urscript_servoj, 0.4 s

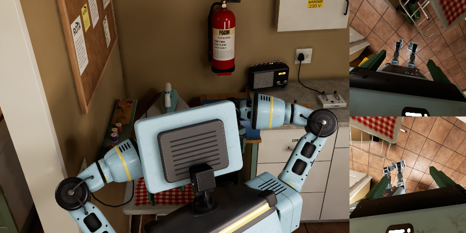R joints 26 131 35 121 141 -91 45, 322 -288 1187, 0 0 -100, 0 -100 0, 110. L joints 151 17 -77 111 -51 98 -80, 298 21 1178, 0 0 -100, 0 -100 0, 110. Torso joints 402. Base. Camera -556 496 2095, 72 -45 -52, -56 -83 -6
servoj([0.4603, 2.2861, 0.6050, 2.1111, 2.4626, -1.5930, 0.7865]) # right
rq_move(0) # right
servoj([2.6436, 0.2972, -1.3381, 1.9289, -0.8819, 1.7105, -1.3900]) # left
rq_move(0) # left
set_torso([0.402])
set_base([0.000, 0.000, 0.0000])

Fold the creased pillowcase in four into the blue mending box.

servoj([0.4581, 2.2878, 0.6056, 2.1098, 2.4628, -1.5917, 0.7862]) # right
servoj([2.6426, 0.2983, -1.3387, 1.9286, -0.8825, 1.7111, -1.3915]) # left
set_base([-0.009, -0.054, 0.0391])
